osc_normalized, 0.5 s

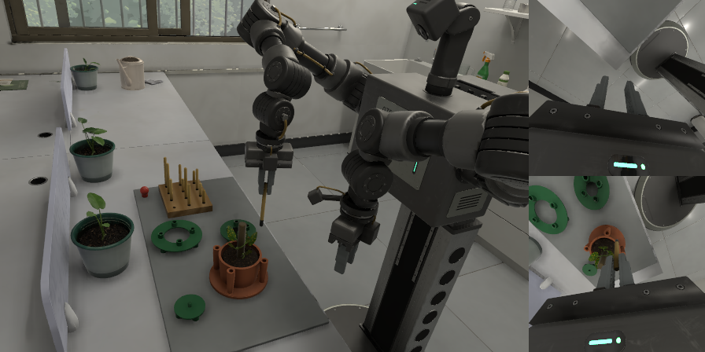R 453 -74 269, 0 -1 -100, -96 30 0, 9. L 390 200 247, 0 0 -100, -87 -50 0, 30. Base. Camera 814 666 773, -38 -78 -49, -92 39 8

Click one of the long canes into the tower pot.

[0.100, 0.366, -0.234, -0.005, 0.002, 0.050, 1.00, 0.000, 0.002, 0.000, 0.000, 0.000, 0.000, 0.46, 0.000, 0.000, 0.000]
